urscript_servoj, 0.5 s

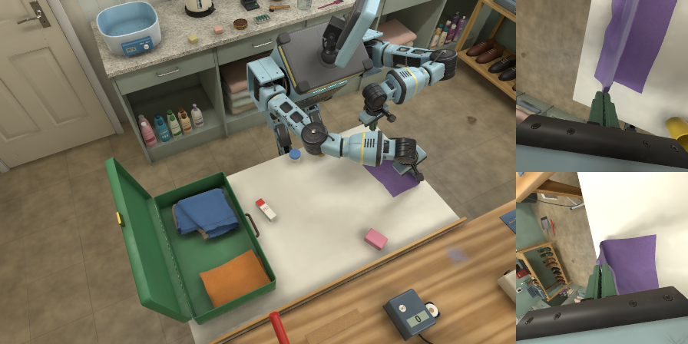R joints 121 -2 -74 50 -81 77 -132, 620 115 120, -2 52 -85, 3 -85 -52, 3. L joints 142 25 -96 122 -71 97 99, 372 108 120, -1 25 -97, 5 -97 -25, 1. Torso joints 318. Base. Camera 1108 -740 1240, -54 23 -81, 43 90 -3
servoj([2.1107, -0.0408, -1.2969, 0.8706, -1.4155, 1.3463, -2.3026]) # right
rq_move(249) # right
servoj([2.4866, 0.4284, -1.6766, 2.1329, -1.2470, 1.6925, 1.7222]) # left
rq_move(252) # left
set_torso([0.318])
set_base([0.000, 0.000, 0.0000])

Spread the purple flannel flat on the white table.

servoj([2.0872, -0.0063, -1.3644, 0.8952, -1.3982, 1.3318, -2.3467]) # right
rq_move(242) # right
servoj([2.4224, 0.3702, -1.7086, 2.1163, -1.3188, 1.6215, 1.7862]) # left
rq_move(255) # left
